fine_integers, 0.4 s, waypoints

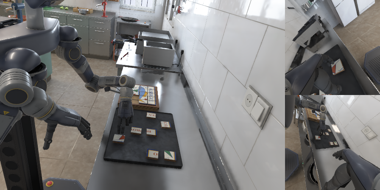R 243 -318 274, 0 0 -100, 74 67 0, 96, tips 15 -12 123, 21 106 124, 4 106 125, -13 107 122, -28 104 102. L 387 71 59, 0 -1 -100, -8 100 -1, 72, tips 15 -3 124, 24 -90 125, 7 -91 126, -10 -40 66, -21 -40 59. Base. Camera 434 -831 715, 4 89 -45, 99 2 12
24322,-31833,27366,-12792,-28644,18,9600,1495,-1204,12306,2111,10565,12424,396,10633,12532,-1253,10669,12162,-2813,10436,10222,38700,7078,5929,-1247,31386,-86,7235,1538,-276,12443,2424,-8962,12531,656,-9058,12556,-1027,-3987,6574,-2132,-3955,5899,0,0,0

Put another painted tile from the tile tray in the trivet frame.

24304,-31848,27364,-12794,-28647,15,9600,1492,-1200,12307,2112,10562,12425,393,10631,12533,-1256,10666,12164,-2815,10434,10224,38196,2891,3800,772,31389,-10,7239,1548,-347,12441,2422,-8981,12530,653,-9076,12558,-1041,-3982,6502,-2096,-3958,5914,-3,13,-1
